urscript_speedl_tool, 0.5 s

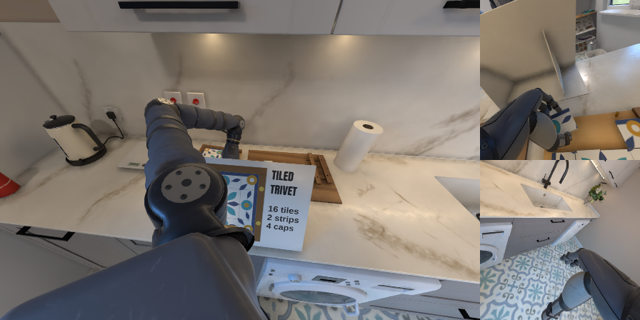R 521 322 -330, 0 100 0, 91 0 41, 96, tips 15 -12 123, 21 106 124, 4 106 125, -13 107 122, -28 104 102. L -84 536 502, -33 94 -3, -9 0 100, 28, tips 15 -17 124, 14 -74 125, 6 -45 63, -10 -42 56, -22 -42 51. Base. Head 66 43. Camera 600, 0 68 73, 100 0 0

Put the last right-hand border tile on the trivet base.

speedl(in_tool([0.000, 0.000, 0.000, 0.00, 0.00, 0.00]), a=5) # right
rq_move(0) # right
set_thumb([0.000, 0.000, 0.000]) # right
set_index([0.000, 0.000, 0.000]) # right
set_middle([0.000, 0.000, 0.000]) # right
set_ring([0.000, 0.000, 0.000]) # right
set_little([0.000, 0.000, 0.000]) # right
speedl(in_tool([0.129, 0.040, 0.061, -0.18, 0.01, 0.49]), a=5) # left
rq_move(221) # left
set_thumb([0.000, 0.000, 0.000]) # left
set_index([0.000, 0.000, 0.000]) # left
set_middle([0.000, 0.000, 0.000]) # left
set_ring([0.000, 0.000, 0.000]) # left
set_little([0.000, 0.000, 0.000]) # left
set_base([0.000, 0.000, 0.000])
set_head([0.00, 0.00])
